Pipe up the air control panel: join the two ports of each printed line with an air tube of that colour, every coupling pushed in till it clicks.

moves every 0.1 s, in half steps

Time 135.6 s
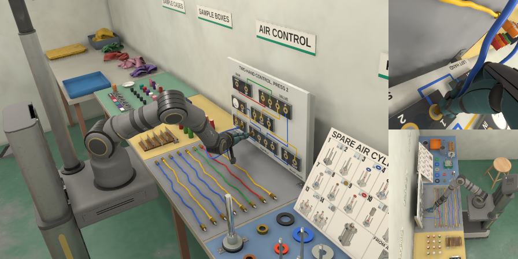C528 R529695596590511542457534583000t512536605i518541605m504536602e469617517

hold
hold
hold
R522498510
hold
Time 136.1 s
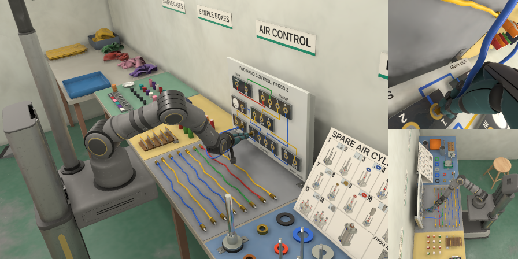C528 R529695596590511542457534583000t512536605i518541605m504536602e469617517

R525498511
R525498511
hold
hold
hold
R509498506t502515495i498492497m500503502
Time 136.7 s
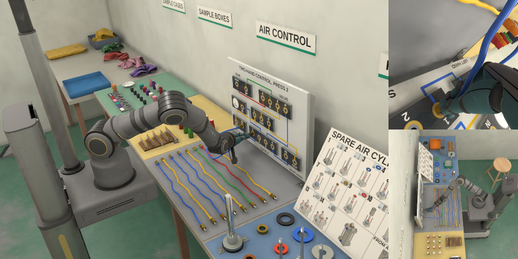C528 R530695596590511542457534583000t512536605i518541605m504536602e469617517

R503498504t501504498i500501499m499510503
R498498500t501490499i500512500m500513502
R492496500t501486499i501513500m500518503
R487496499t500485499i501517499m500519503
R483498497t500491500i500517500m500521504
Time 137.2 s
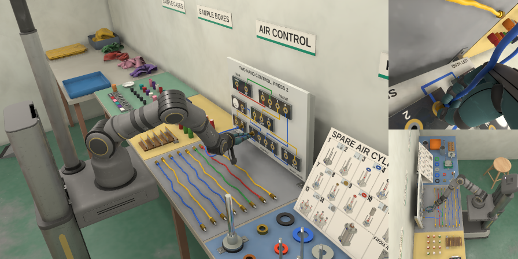C528 R529694595590510542457534584009t513526605i519549604m504546602e469616516

R484500499i499515500m500520504e498498490
R484500499t500499500i498511500m500517503
R489500498i499503500m500506501
Ri500495501m500495500
Ri500493501m500492499
